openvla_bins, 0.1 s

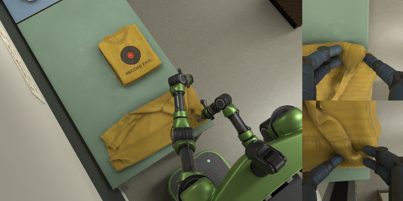R 321 99 1947, -1 25 97, 84 -52 15, 34, tips 0 -26 145, 12 25 146, -12 25 146. L 197 -89 2005, -3 20 98, 91 -40 11, 35, tips 0 27 145, 12 -26 147, -12 -26 147. Base. Camera 2715, -1 -29 -96

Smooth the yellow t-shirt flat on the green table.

128 128 128 128 128 128 68 128 128 128 128 128 128 128 128 128 128 128 128 128 128 128 72 128 128 128 128 128 128 128 128 128 128 128 128
